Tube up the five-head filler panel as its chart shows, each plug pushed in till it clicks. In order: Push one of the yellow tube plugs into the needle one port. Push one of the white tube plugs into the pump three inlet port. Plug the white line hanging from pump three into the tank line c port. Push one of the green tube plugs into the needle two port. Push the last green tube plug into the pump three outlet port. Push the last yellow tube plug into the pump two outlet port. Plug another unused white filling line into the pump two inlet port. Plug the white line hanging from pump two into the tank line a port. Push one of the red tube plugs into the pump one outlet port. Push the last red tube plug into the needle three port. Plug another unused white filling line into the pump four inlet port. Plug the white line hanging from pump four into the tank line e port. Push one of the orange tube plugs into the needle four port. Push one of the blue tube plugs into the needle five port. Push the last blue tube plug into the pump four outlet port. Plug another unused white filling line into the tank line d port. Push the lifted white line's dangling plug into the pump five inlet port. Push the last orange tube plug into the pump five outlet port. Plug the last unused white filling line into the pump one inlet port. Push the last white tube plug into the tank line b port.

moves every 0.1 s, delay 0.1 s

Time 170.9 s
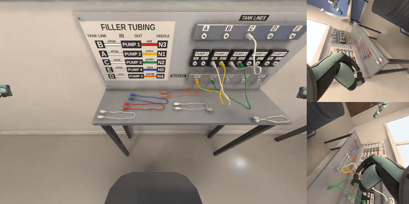C550 R610556301511588545403500525000t515530591i516548592m505536562e635566227 L389556301488588545404500473000t515470590i516452592m506463562e365557219 E500543

B501437500
B501434500
B501431501
B501430501
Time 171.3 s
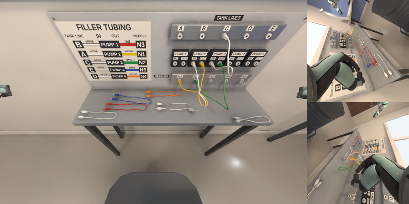C550 R610556301511588545403500525000t515530591i516548592m505536562e634566227 L389556301488588545404500473000t515470590i516452592m506463562e365557219 E500543

B501430500
B501429500
B501431501
B500432501
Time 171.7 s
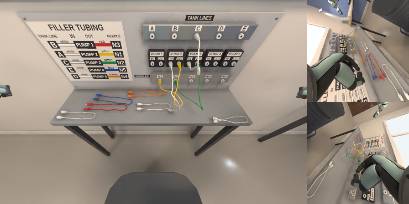C550 R610556301511588545403499525000t515530591i516548592m505536562e634566227 L389556301488588545404500473000t515470590i516452592m506463562e364557219 E500543

B500435501
B501439501
B501444500
B501449500
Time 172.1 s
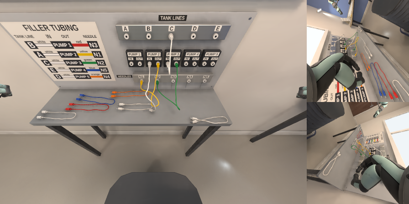C550 R609557301511588545403499525000t515530591i516548592m505536562e633566227 L389555301487588545404500473000t515470590i516452592m506463562e363557219 E500543

B501455500
B500461500
B500468501
B500475501
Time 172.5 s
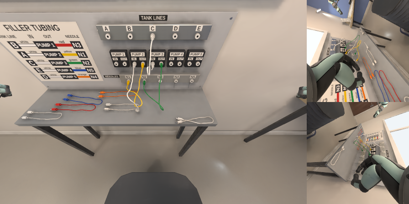C550 R609557301511588545403499525000t515530591i516548592m505536562e633566227 L388555301487588545404500473000t515470590i516452592m506463562e363557219 E500543

B500482500
B500490500
hold
hold
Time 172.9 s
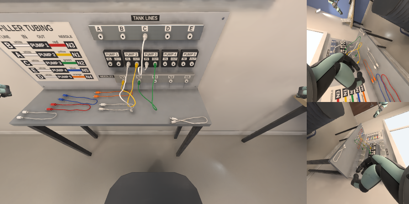C550 R609557301511588545403499525000t515530591i516548592m505536562e633566227 L388555301487588545404500473000t515470590i516452592m506463562e363557219 E500543

hold
hold
hold
L516507503499497498500
